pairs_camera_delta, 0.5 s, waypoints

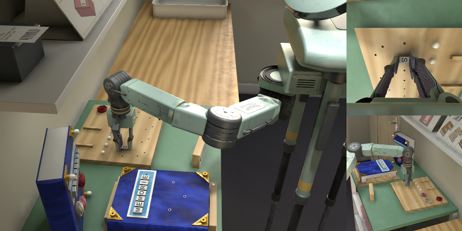R -170 102 1279, 1 81 58, -99 -8 12, 25. Base. Camera 867, -1 -81 -58

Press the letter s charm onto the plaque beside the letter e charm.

position x=+0 y=+0 z=+0 grip=-25 | base forward=+0 left=+0 turn_left=+0.0
